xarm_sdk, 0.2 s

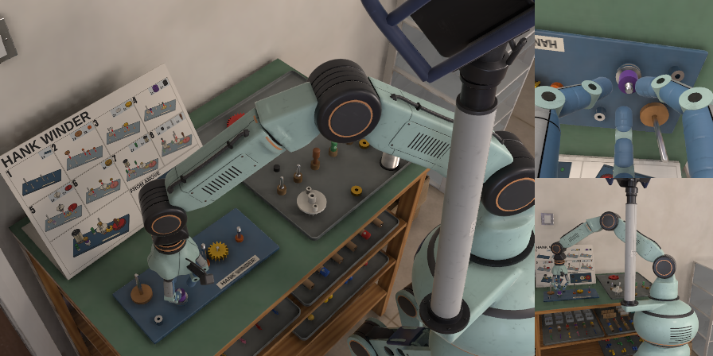R 290 523 76, 0 -1 -100, 37 93 -1, 26, tips 0 -21 146, 18 11 147, -19 11 147. Base. Camera -310 821 1162, 49 -43 -76, -66 -75 0
arm.set_servo_cartesian([289.8, 522.7, 75.6, -179.4, 0.0, 158.0])
arm.set_gripper_position(157)
arm.move_thumb(0.0, -20.9, 146.2)
arm.move_index(18.0, 10.7, 146.6)
arm.move_middle(-18.7, 10.7, 146.5)
base.move(0.0, 0.0, 0.0)

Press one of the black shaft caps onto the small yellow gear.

arm.set_servo_cartesian([308.4, 492.6, 110.4, -179.5, 0.0, 158.5])
arm.set_gripper_position(176)
arm.move_thumb(0.0, -22.3, 146.2)
arm.move_index(19.4, 11.3, 146.5)
arm.move_middle(-19.5, 11.5, 146.6)
